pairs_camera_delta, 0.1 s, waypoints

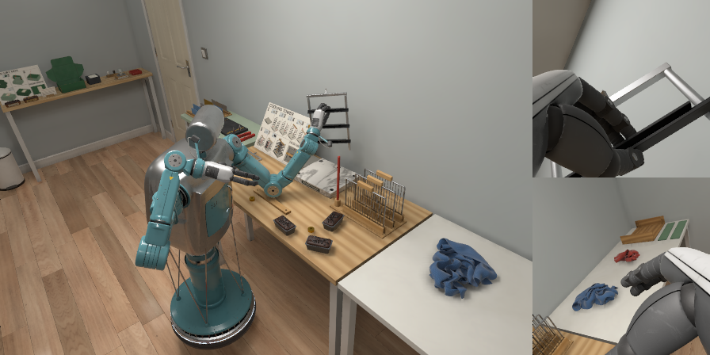R -74 -12 1220, 67 7 74, 68 33 -65, 96, tips 15 -12 123, 21 106 124, 4 106 125. L 298 -324 1808, 54 -48 70, 15 87 48, 10, tips 15 -33 124, 21 -58 126, 5 -58 126. Base. Camera 1871, -8 -85 -52

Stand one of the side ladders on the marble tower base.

R: position x=+0 y=+0 z=+0 rotation rx=+0.0 ry=+0.2 rz=-0.1 | L: position x=-28 y=+17 z=+51 rotation rx=-2.1 ry=-16.1 rz=-11.3 grip=-10 thumb thumb_x=+2 thumb_y=-19 thumb_z=-7 index index_x=-1 index_y=+11 index_z=-5 middle middle_x=+0 middle_y=+5 middle_z=-2 | base forward=+0 left=+0 turn_left=+0.0
